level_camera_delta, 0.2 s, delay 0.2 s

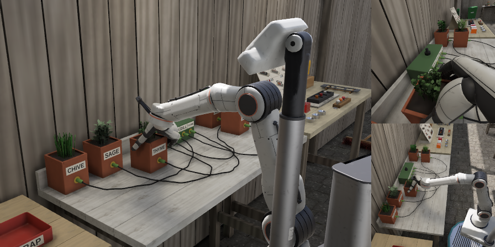R -148 613 1557, -52 76 39, 60 0 80, 130, tips 21 -17 175, 30 134 178, 5 134 178, -18 132 173, -39 138 151. Base. Camera 1573, 0 33 95, 100 0 0

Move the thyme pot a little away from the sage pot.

R500500500500500500474t501502501i500481500m500487500r500487500l500484504 B500500500
